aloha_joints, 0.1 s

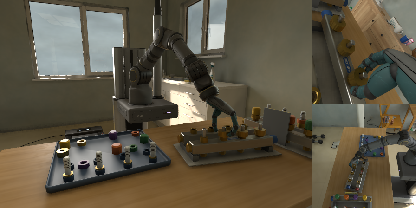R joints -22 40 -22 86 50 28 -53, 611 100 93, -2 -1 -100, 92 38 -2, 36, tips 12 15 104, 21 64 106, 6 64 106. Torso joints 572. Base. Camera 1050 -328 307, -90 39 -21, 39 92 0
[-0.383, 0.696, -0.380, 1.504, 0.874, 0.494, -0.917, 0.45, 0.012, 0.015, 0.104, 0.021, 0.064, 0.106, 0.006, 0.064, 0.106, 0.572, 0.000, 0.000, 0.000]

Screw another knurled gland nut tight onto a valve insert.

[-0.346, 0.701, -0.362, 1.477, 0.859, 0.562, -0.974, 0.70, 0.012, 0.003, 0.104, 0.020, 0.078, 0.105, 0.006, 0.078, 0.105, 0.572, 0.000, 0.000, 0.000]
